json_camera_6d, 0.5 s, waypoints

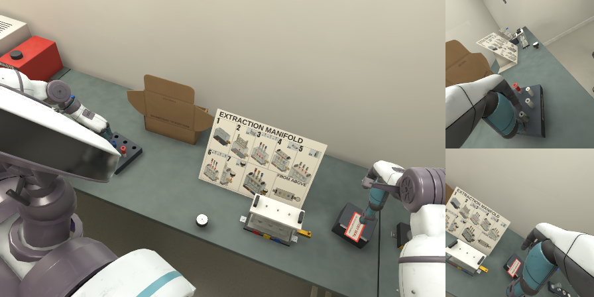R 365 130 796, -11 65 76, 34 -69 64, 59, tips 22 3 153, 21 113 155, 9 54 93. L -490 -22 1255, -7 65 75, -99 -11 1, 11, tips 21 -36 153, 23 -80 154, 8 -55 93. Camera 1063, 11 -64 -76
{"right": {"position": [0.365, 0.130, 0.796], "rotation": [-0.934, -0.328, 0.145, 0.341, -0.689, 0.639], "gripper": 0.059, "thumb": [0.022, 0.003, 0.153], "index": [0.021, 0.113, 0.155], "middle": [0.009, 0.054, 0.093]}, "left": {"position": [-0.490, -0.022, 1.255], "rotation": [-0.089, 0.748, -0.657, -0.994, -0.110, 0.009], "gripper": 0.011, "thumb": [0.021, -0.036, 0.153], "index": [0.023, -0.080, 0.154], "middle": [0.008, -0.055, 0.093]}}

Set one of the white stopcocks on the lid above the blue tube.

{"right": {"position": [0.364, 0.131, 0.795], "rotation": [-0.934, -0.328, 0.145, 0.341, -0.689, 0.639], "gripper": 0.059, "thumb": [0.022, 0.003, 0.153], "index": [0.021, 0.113, 0.155], "middle": [0.009, 0.054, 0.092]}, "left": {"position": [-0.491, -0.020, 1.256], "rotation": [-0.087, 0.751, -0.655, -0.994, -0.108, 0.009], "gripper": 0.009, "thumb": [0.021, -0.039, 0.153], "index": [0.023, -0.078, 0.154], "middle": [0.008, -0.054, 0.093]}}
